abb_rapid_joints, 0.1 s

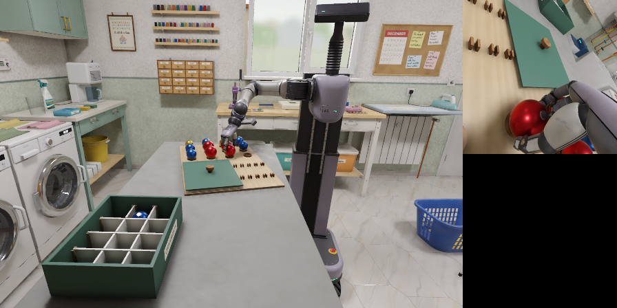R joints 92 132 70 128 -125 -45 39, 275 -465 929, 0 0 -100, 87 -50 0, 34, tips 12 6 105, 12 69 105, 5 37 58, -8 35 51. Torso joints 823. Base. Camera 1405 -284 1315, -93 -14 -34, -16 99 2
MoveAbsJ [92.0,131.7,70.4,127.6,-125.4,-45.4,39.4], vmax, fine, tool0;
g_MoveTo 34.4;
Set_thumb [12.4,6.0,104.5];
Set_index [12.2,69.4,105.5];
Set_middle [5.3,36.6,57.8];
Set_ring [-8.3,34.9,51.4];
Set_torso [822.8];
Set_base [0.0,0.0,0.0];

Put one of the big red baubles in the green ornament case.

MoveAbsJ [91.0,132.8,76.5,129.2,-120.1,-48.9,36.8], vmax, fine, tool0;
g_MoveTo 19.4;
Set_thumb [12.5,9.6,104.6];
Set_index [12.5,64.8,105.4];
Set_middle [5.2,36.7,58.0];
Set_ring [-8.3,34.9,51.3];
Set_base [0.2,0.0,0.0];
